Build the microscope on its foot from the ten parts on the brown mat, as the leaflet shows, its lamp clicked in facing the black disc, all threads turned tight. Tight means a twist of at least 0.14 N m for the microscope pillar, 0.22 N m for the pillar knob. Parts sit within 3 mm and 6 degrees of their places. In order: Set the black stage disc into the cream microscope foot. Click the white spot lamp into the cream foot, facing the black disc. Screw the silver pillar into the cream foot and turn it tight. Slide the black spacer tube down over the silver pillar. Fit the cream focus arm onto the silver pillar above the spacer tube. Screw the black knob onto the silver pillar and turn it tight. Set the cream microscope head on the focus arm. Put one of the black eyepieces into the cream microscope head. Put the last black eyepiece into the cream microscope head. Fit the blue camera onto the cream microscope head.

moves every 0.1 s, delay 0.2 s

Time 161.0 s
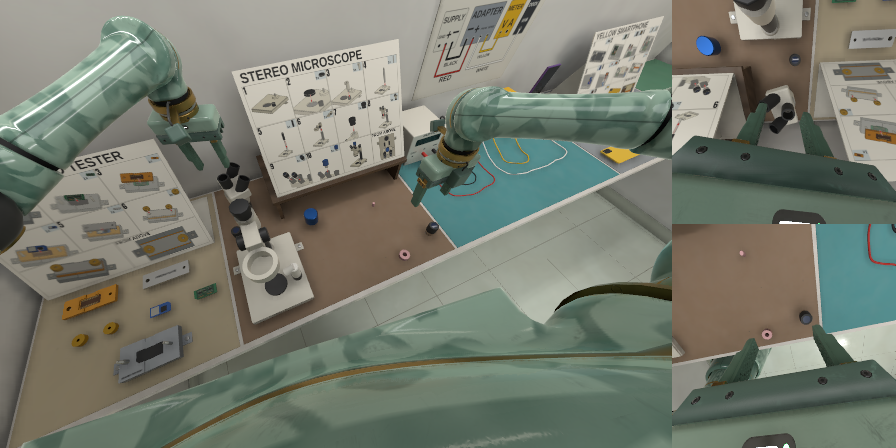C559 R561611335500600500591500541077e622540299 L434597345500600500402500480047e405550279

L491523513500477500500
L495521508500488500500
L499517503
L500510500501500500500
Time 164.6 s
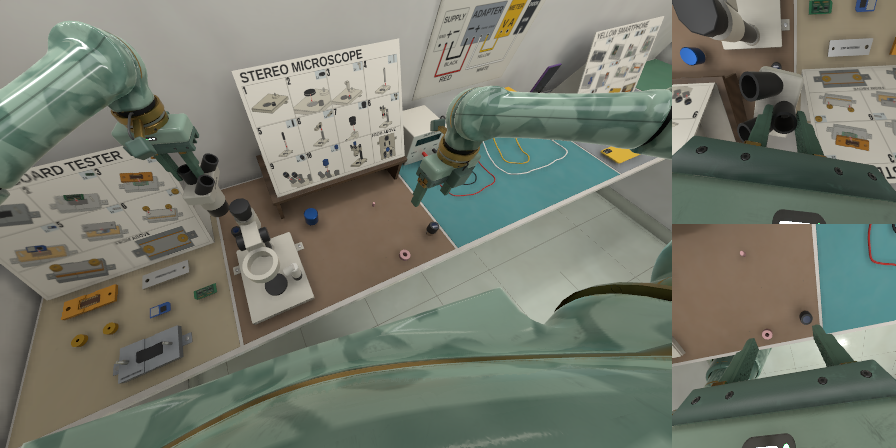C559 R561611335500600500591500541077e622540299 L426592331499600500400499493031e392549269

L524464456500533500500e489479489
L531468458500533500500e495480495
L539474460500533500500e502484503
L546482463500533500500e509481510
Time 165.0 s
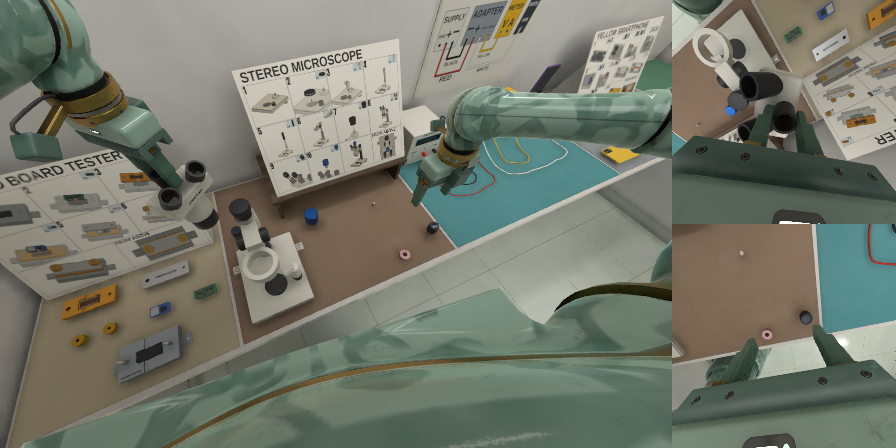C559 R561611335500600500591500541077e622540299 L433576312499600500409499542031e385539262

L549493468499531500500e516487518
L549501475499528500500e522498524
L543508483500522500500e523507524
L533512490500514500500e522510520
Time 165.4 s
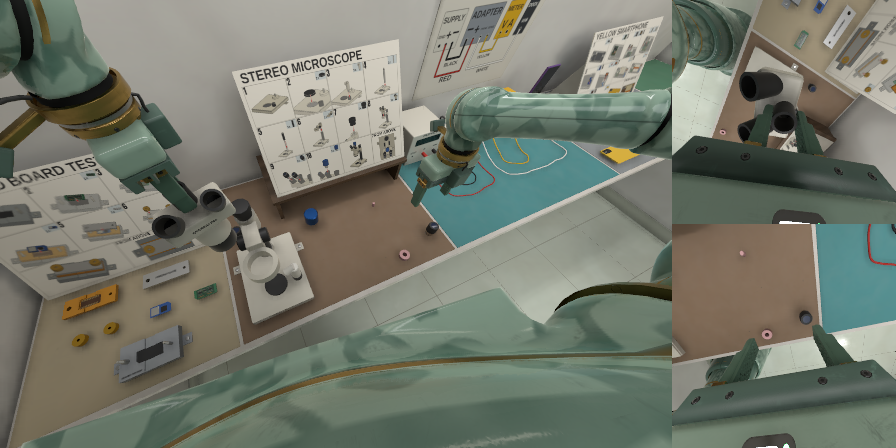C559 R561611336500600500591500541077e622540299 L451569297499600501439499580031e389533266

L518514495499507500500e512513511
L506512498e503512503
L500507499e500507500
L500502499e500502500
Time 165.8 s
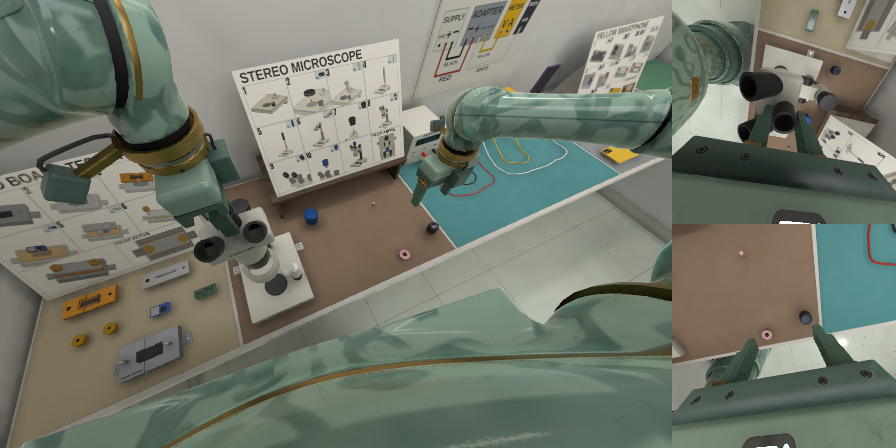C559 R561611335500600500591500541077e622540299 L465575292499600500459499591031e397538275

Le499499500
hold
hold
hold
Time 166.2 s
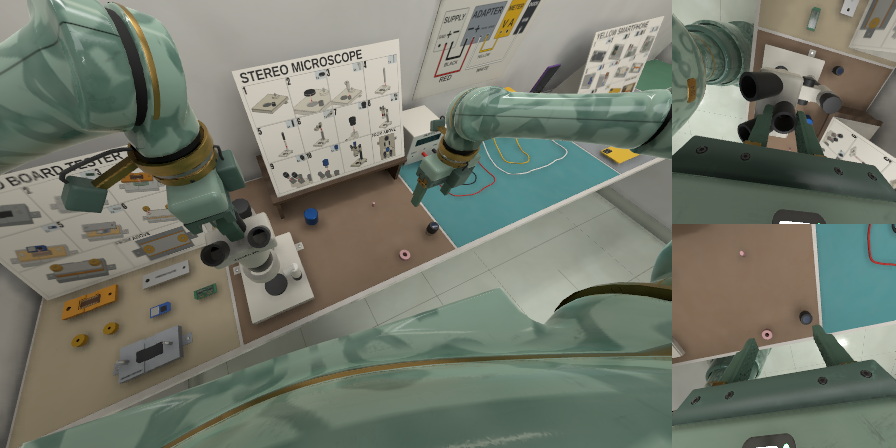C559 R561611335500600500591500541077e622540299 L465578292499600500460500592031e397540275

L500498500499502500500
L499499500497503501500
L500502500
L500504500
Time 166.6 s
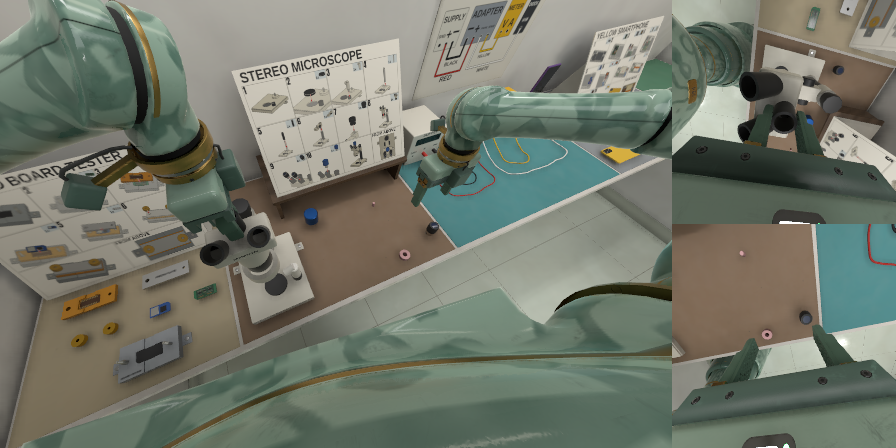C559 R561611335500600500591500541077e622540299 L465578292499600499461500592031e398540275

L500506499
L500507499
hold
L500499499
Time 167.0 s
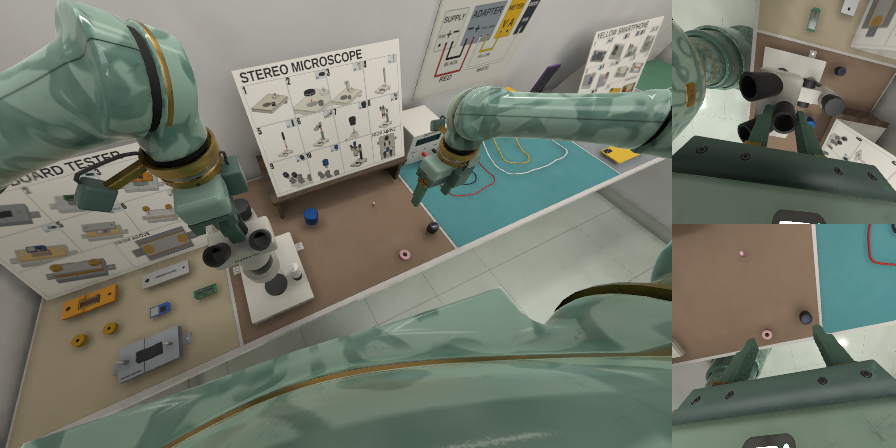C559 R561611335500600500591500541077e622540299 L465581292499600498462501593031e398542275

hold
hold
L500506499
L500513499
L500514499
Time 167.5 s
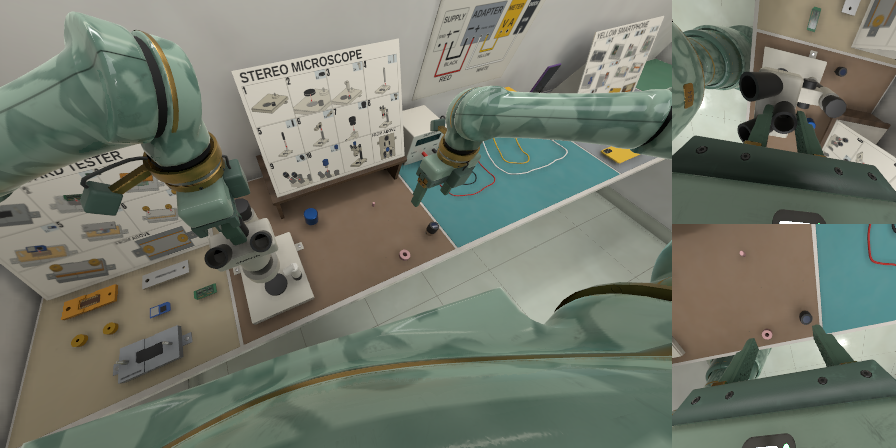C559 R561611335500600500591500541077e622540299 L465582292499600498462501593031e398543275

L500511499
L500508499
L500504499
L500501500
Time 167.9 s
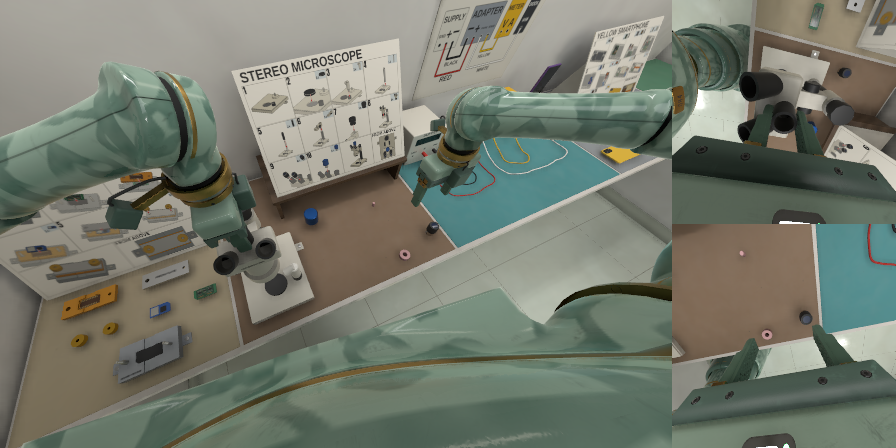C559 R561611335500600500591500541077e622540299 L465589292499600498462501593031e398549274

hold
hold
L500502500500500500512
L500501500
hold
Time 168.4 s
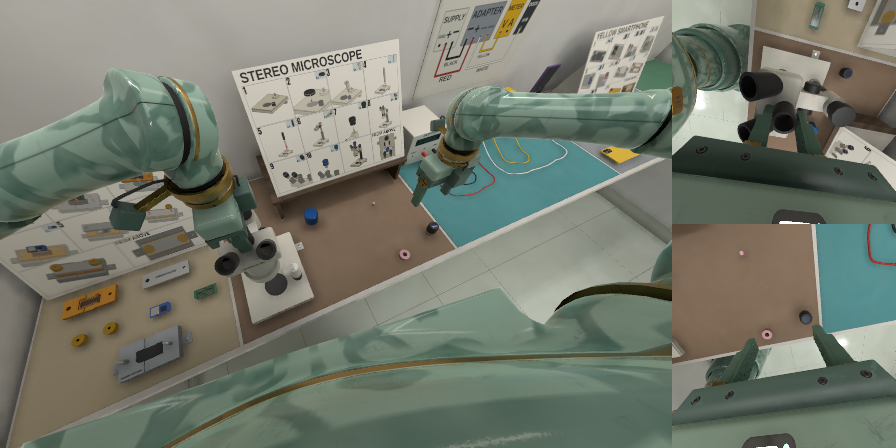C559 R561611335500600500591500541077e622540299 L465589292499600498462502593031e398550274

L500499499
hold
hold
hold
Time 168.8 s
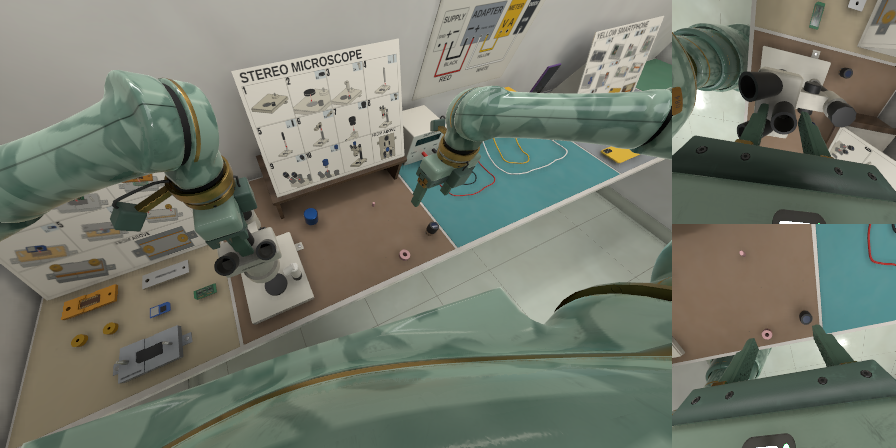C559 R561611335500600500591500541077e622540299 L465590292499600498462502593043e398551273

hold
L500484499
L499468500500498500500
L494465505499488502500
L487470511498478503505
L481480516497470504500
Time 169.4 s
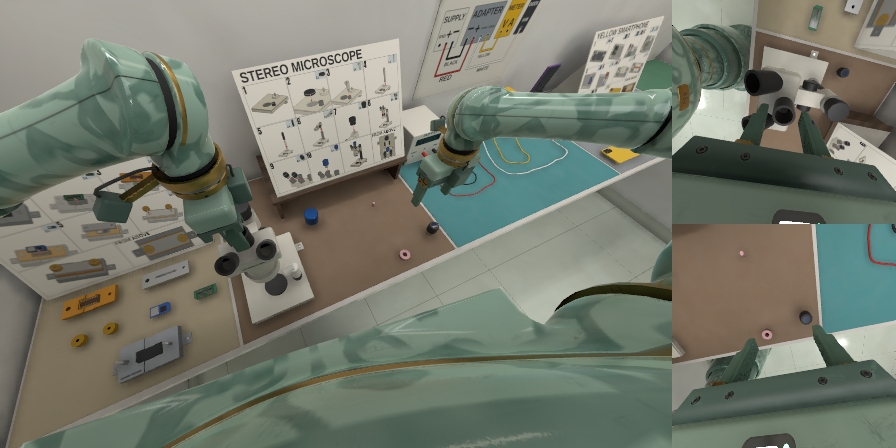C559 R561611335500600500591500541077e622540299 L464583292499600498461502592043e397544274

L478491518496465504500
L477499519496464504500
L478504518496464503500
L479509517495464502500
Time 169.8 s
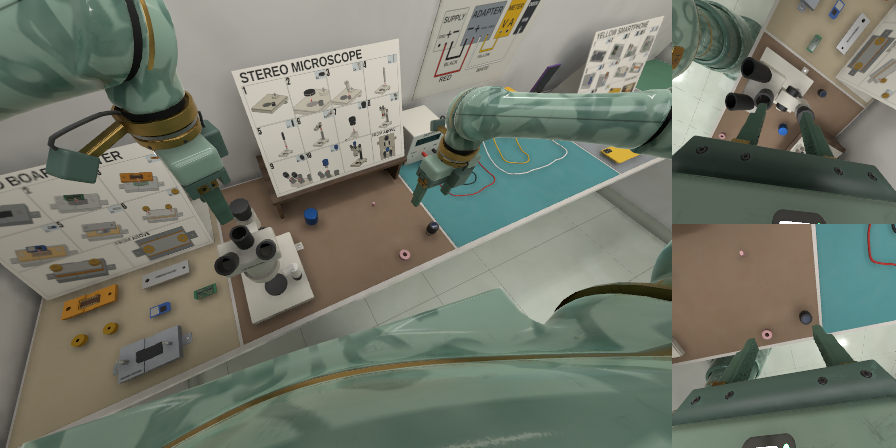C559 R561611335500600500591500541077e622540299 L457574299495599491426502567048e395530273

L481512516495465502500
L482514516495465501500
L484517515495464500500
L485519514494464499500
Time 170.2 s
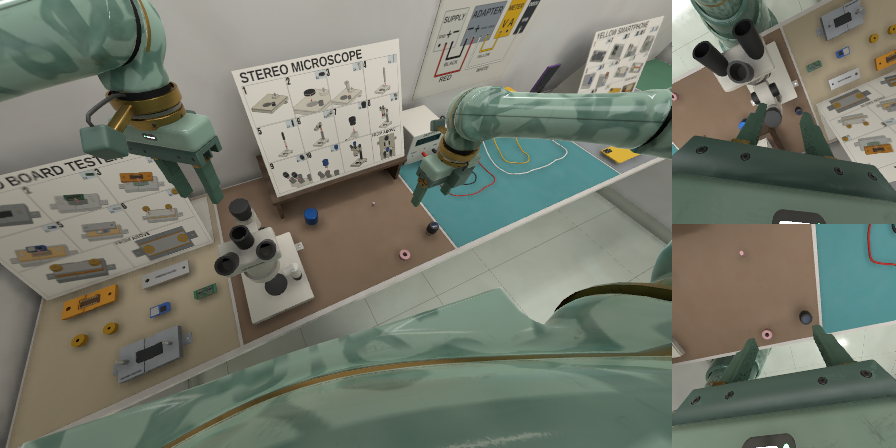C559 R561611335500600500591500541077e622540299 L448578307498598481402502518048e394528271

L487520513494465498500
L489522512495465497500
L490524512496465497500
L491525511496465496500
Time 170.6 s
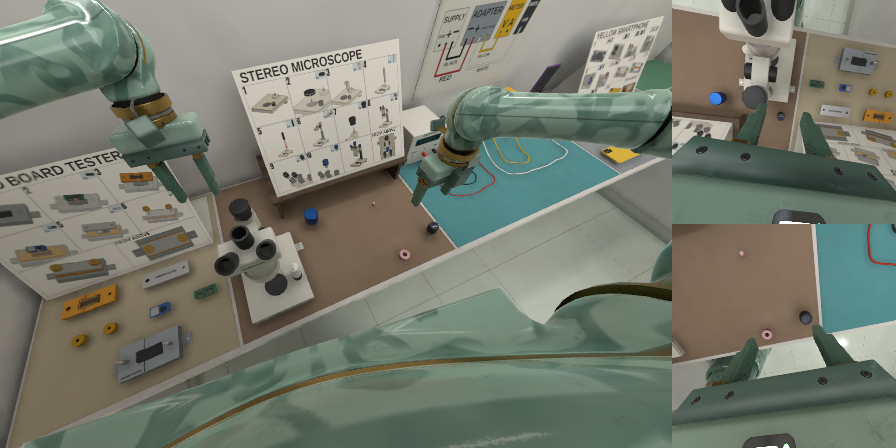C559 R561611335500600500591500541077e622540299 L441587313512596474407501463048e392531269

L492525511496465495500
L493526511497464495500
L495527510498464495500
L495528509499464494500
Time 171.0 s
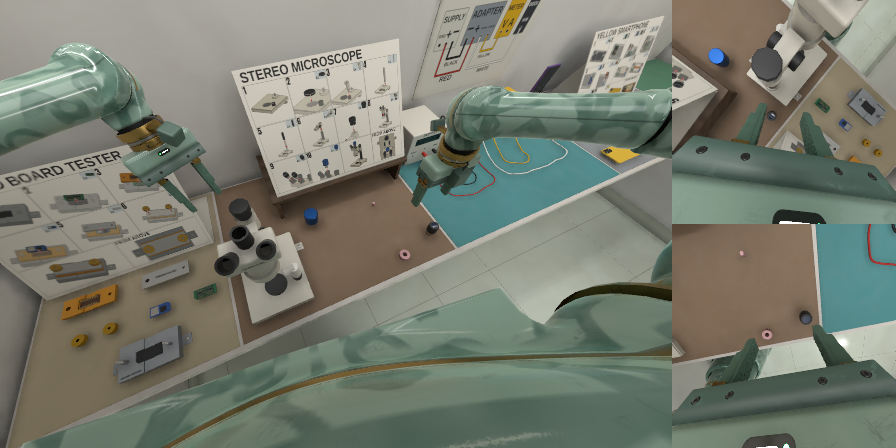C559 R561611335500600500591500541077e622540299 L437598319531593478441501419048e388539266

L495528509500465493500
L496528509501465493500
L497528508501464493500
L497529507502464494500
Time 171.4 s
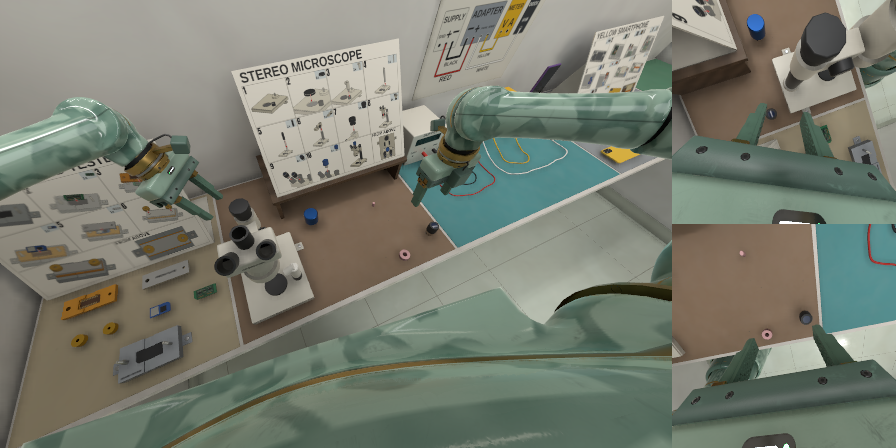C559 R561611335500600500591500541077e622540299 L435610323546589497492500400048e383547259

L497530507503466494500e493512483
L498531506503471495500
L498531504503478497500
L500527501502489498500
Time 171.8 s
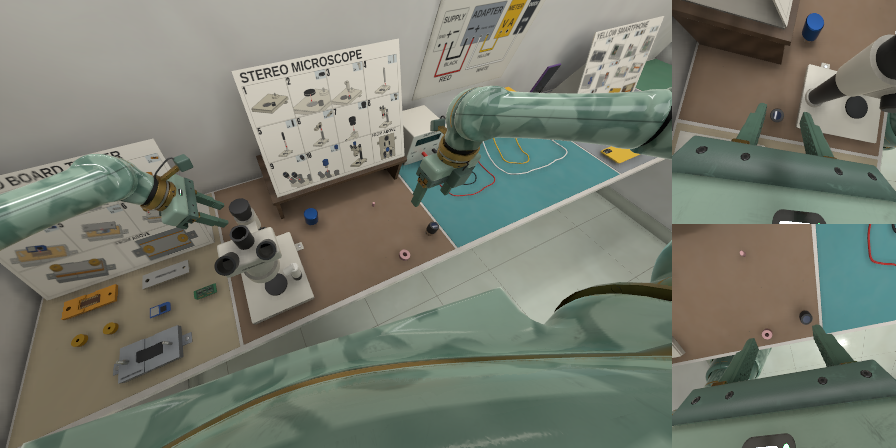C559 R561611335500600500591500541077e622540299 L434624327548584524545500411048e379554251

L501519500501497499500
L501510500
hold
hold
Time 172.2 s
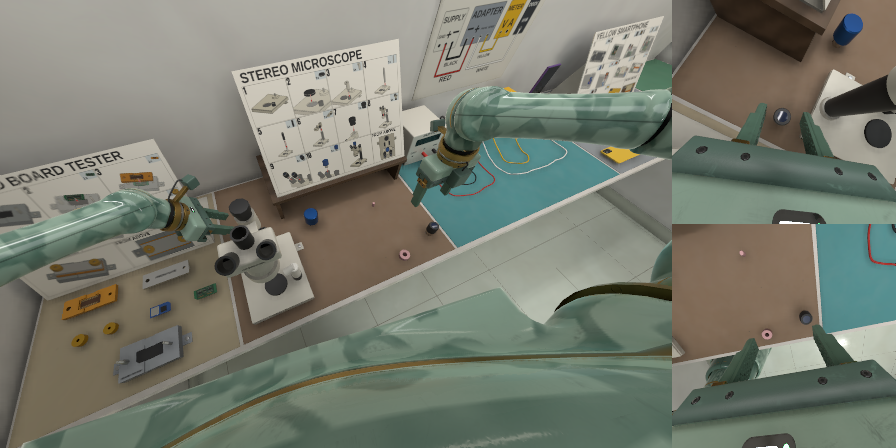C559 R561611335500600500591500541077e622540299 L433636328545582536563500422048e380560249

hold
L501507499
L502515499
L501518499
L500516500
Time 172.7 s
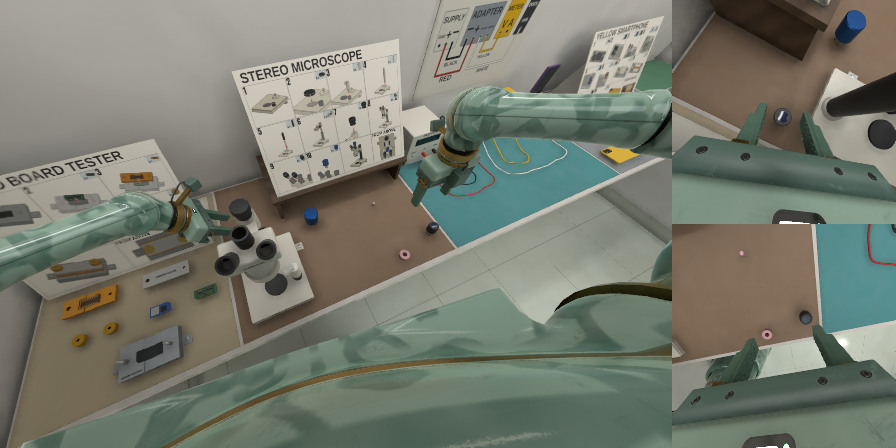C559 R561611335500600500591500541077e622540299 L433638328545582536563500422048e381561249

L500513500
L500510500
L500506499
L500503499
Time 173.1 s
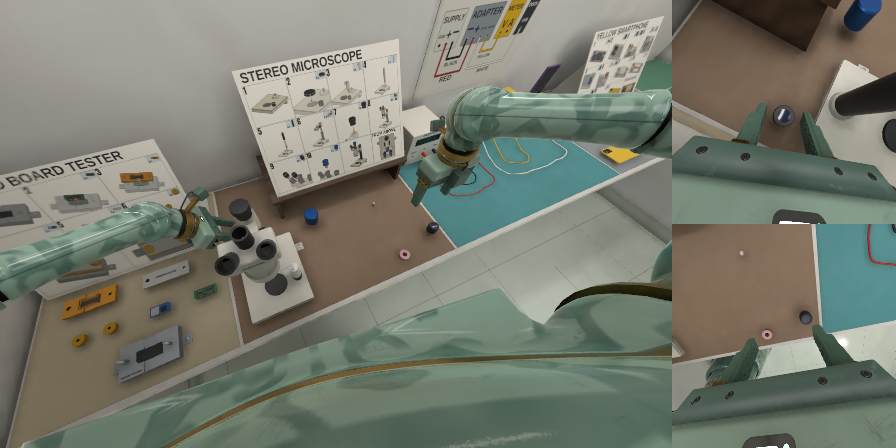C559 R561611335500600500591500541077e622540299 L434645328545582536563500422048e383565250

hold
L501500500
L501499500500500500460
L500499500500500500460
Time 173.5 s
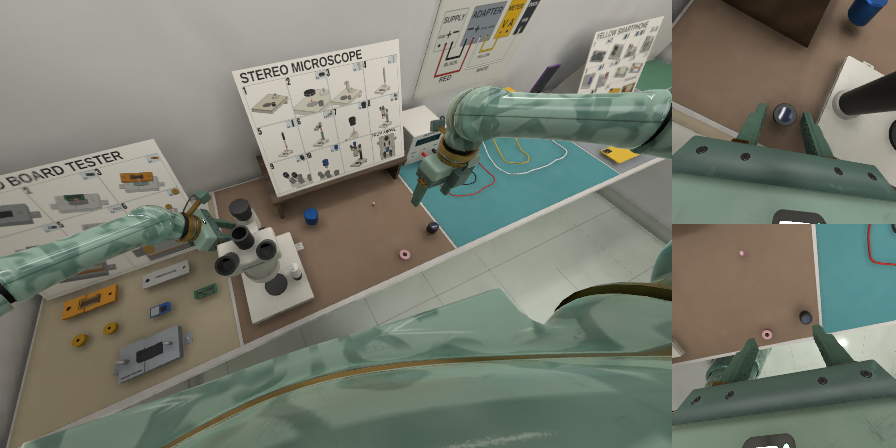C559 R561611335500600500591500541077e622540299 L434647328545582536563500422048e383566250

L500500499500500501471
hold
L500500500500500500500
hold
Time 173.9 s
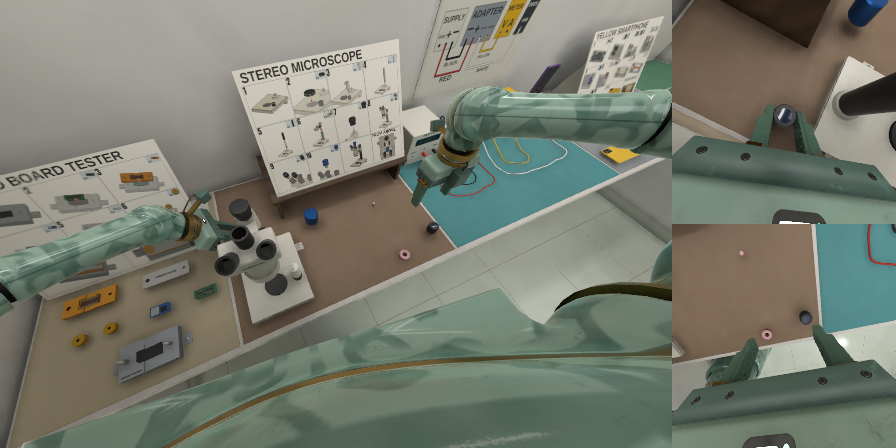C559 R561611335500600500591500541077e622540299 L434647328544582536563500422028e384566250

hold
hold
hold
L500485498500502501500
L500468495499506501500
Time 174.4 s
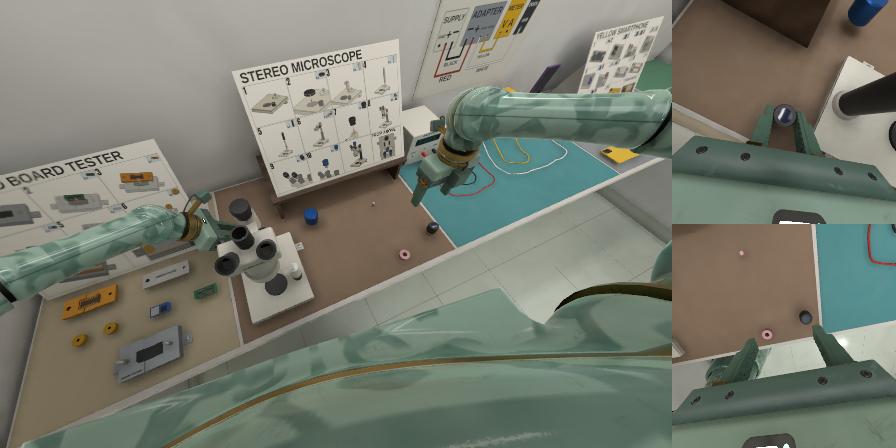C559 R561611335500600500591500541077e622540299 L434647328544582536563500422028e384566250

L499456488496516503500e490473499
L499451478494525505500e490469501
L499449470494530507500
L500451465494533508500
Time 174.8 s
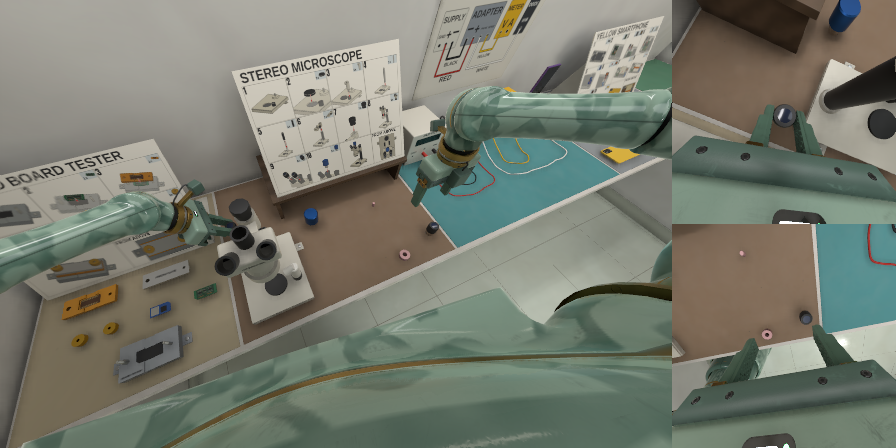C559 R561611335500600500591500541077e622540299 L433635325546584529553500415028e380559249

L501452461494535509500
L502455458495535510500
L504456456497535510500
L507458456498534510500
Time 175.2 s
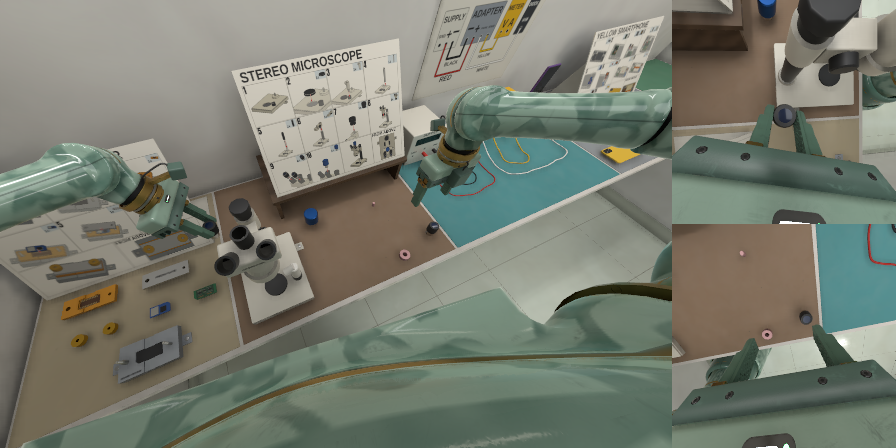C559 R561611335500600500591500541077e622540299 L433614311542591500508497400028e377546248

L511459457500534511500e502470503
L515461458501534510500e505469506
L520463460502535510500
L525465462503534510500
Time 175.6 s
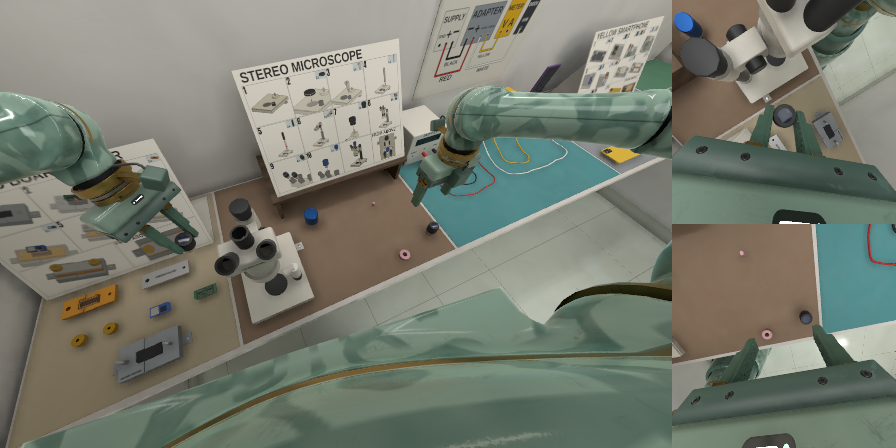C559 R561611335500600500591500541077e622540299 L436595292522596482459493409028e376534248

L531467466504534509500
L537471470505534508500
L541477476505531506500
L542483483505527505500
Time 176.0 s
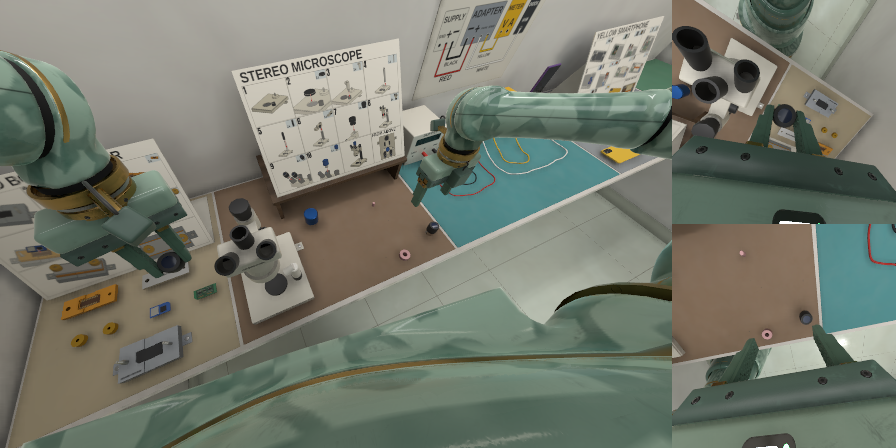C559 R561611335500600500591500541077e622540299 L446580276498599483420489441028e382520254

L536495493504520503500
L526505502502512501500
L512510507501506500500
L501511507
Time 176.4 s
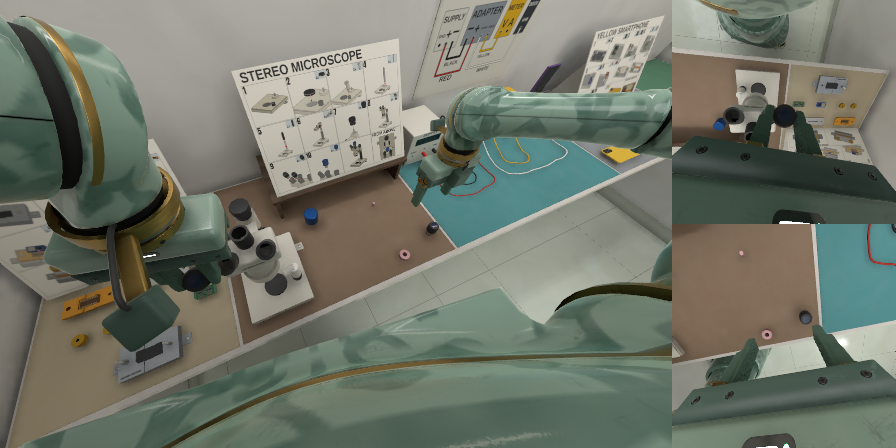C559 R561611335500600500591500541077e621540299 L462573269485599494404484475028e398509269

L498507504
L499502501
L500500500
L500500500
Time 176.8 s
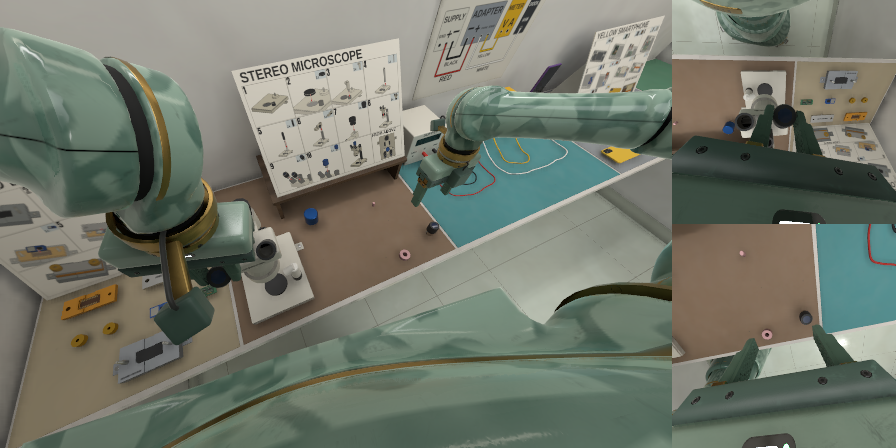C559 R561611335500600500591500541077e622540299 L465577272485599496403485480028e402512273

L500500500
hold
hold
L498499500498500499500
L495498501497500498500
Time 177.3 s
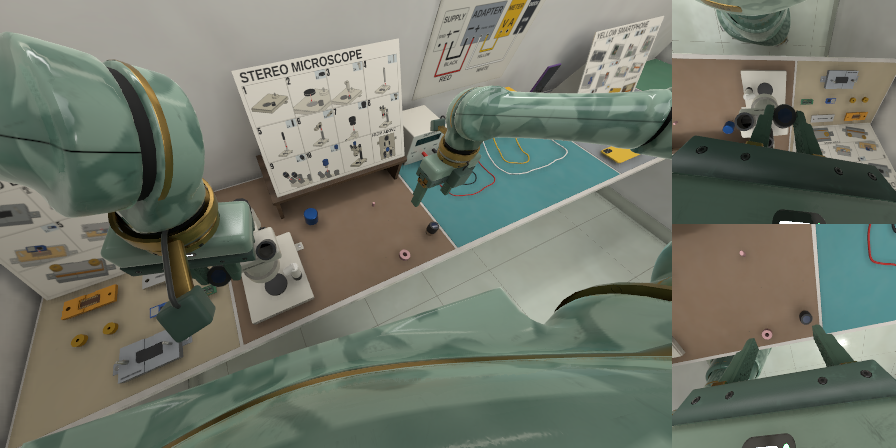C559 R561611335500600500591500541077e622540299 L465577272485599496403485480028e401513273

hold
L499500500
hold
L500500500
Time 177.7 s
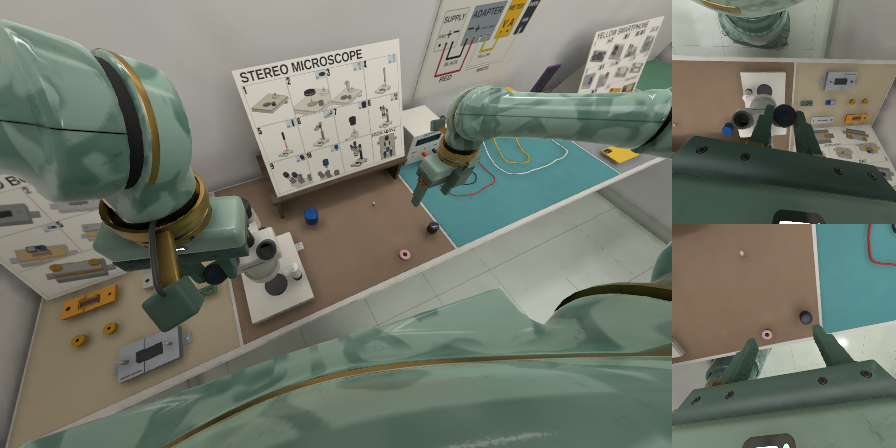C559 R561611335500600500591500541077e622540299 L464577272487599493403486481028e399514271

hold
hold
hold
hold
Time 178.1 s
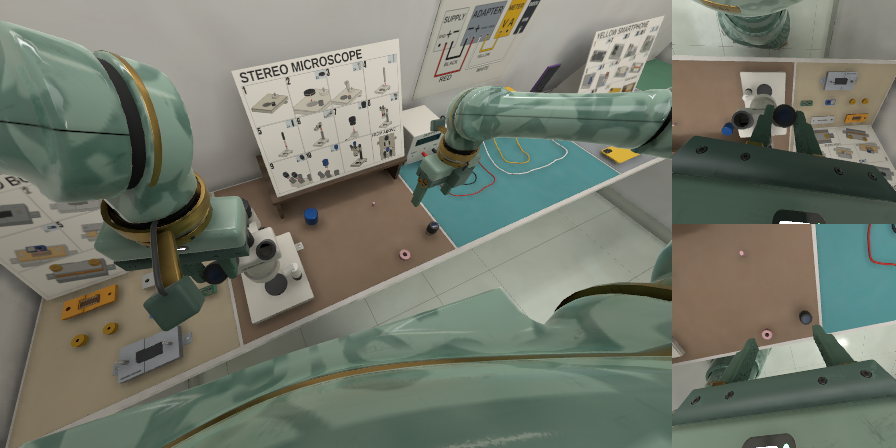C559 R561611335500600500591500541077e622540299 L464577273487599493403486481028e399514272

L500500500
L499502500
L498503501
L498504502
L499504503
L499505504
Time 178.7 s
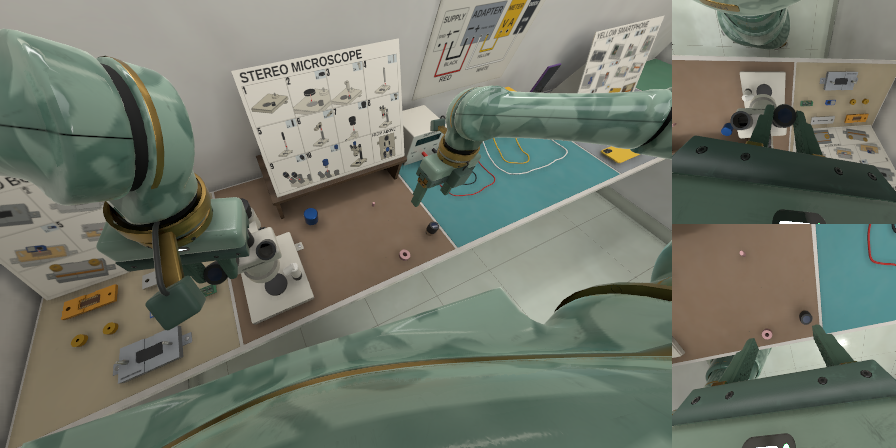C559 R561611335500600500591500541077e622540299 L463578273487599493403486481028e399515272

L498506504
L497507504
L498506504
L498505503
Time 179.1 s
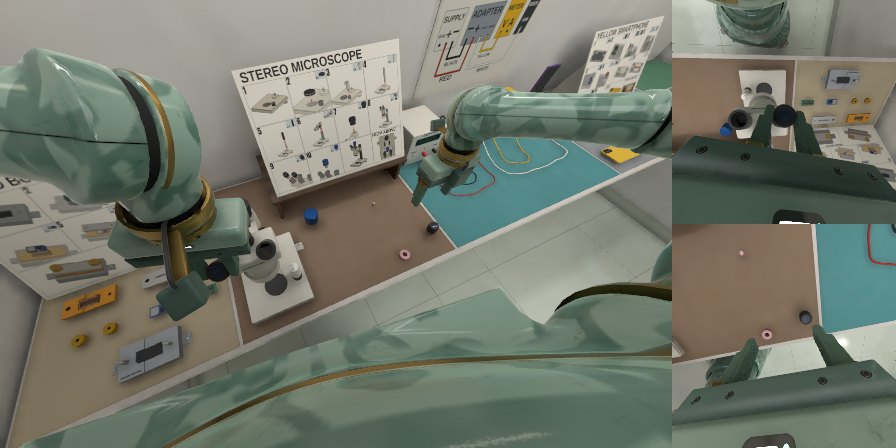C559 R561611335500600500591500541077e622540299 L463581275487599493403486481028e398517272

L499504502
L499502501
hold
hold
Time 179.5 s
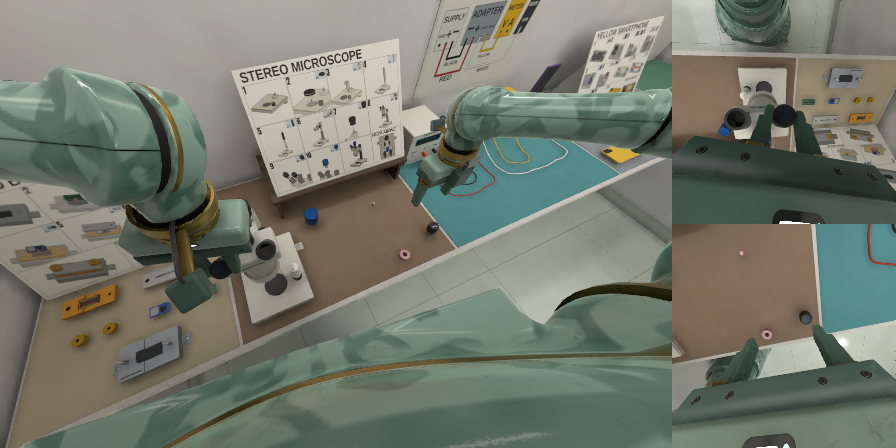C559 R561611335500600500591500541077e622540299 L462583276487599493403486481028e397520272

L500500500499500500513
hold
hold
L500499499
